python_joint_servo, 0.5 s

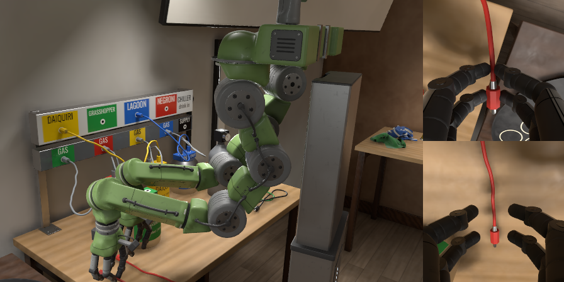R joints -45 27 1 72 43 -125 10, 429 151 80, 0 -1 -100, 19 98 -1, 34, tips 18 -25 147, 18 25 146, -18 25 146, -18 -25 146. L joints 27 -28 49 84 138 131 20, 381 324 100, 6 -8 -100, -4 100 -8, 3, tips 18 7 148, 18 -11 148, -18 -14 146, -18 14 146. Torso joints 792. Base. Camera -244 1055 767, 40 -87 -28, -90 -43 4
right.servo_j([-0.788, 0.465, 0.014, 1.263, 0.752, -2.174, 0.171])
right.gripper.move(0.034)
right.move_thumb(0.018, -0.025, 0.147)
right.move_index(0.018, 0.025, 0.146)
right.move_middle(-0.018, 0.025, 0.146)
right.move_ring(-0.018, -0.025, 0.146)
left.servo_j([0.468, -0.491, 0.860, 1.469, 2.406, 2.290, 0.340])
left.gripper.move(0.003)
left.move_thumb(0.018, 0.007, 0.148)
left.move_index(0.018, -0.011, 0.148)
left.move_middle(-0.018, -0.014, 0.146)
left.move_ring(-0.018, 0.014, 0.146)
torso.move(0.792)
base.move(0.000, 0.000, 0.000)

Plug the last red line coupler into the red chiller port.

right.servo_j([-0.773, 0.494, -0.014, 1.218, 0.701, -2.085, 0.106])
left.servo_j([0.480, -0.490, 0.867, 1.465, 2.396, 2.304, 0.337])
left.gripper.move(0.000)
left.move_thumb(0.018, -0.011, 0.138)
left.move_index(0.018, 0.015, 0.134)
left.move_middle(-0.018, 0.010, 0.135)
left.move_ring(-0.018, -0.009, 0.136)
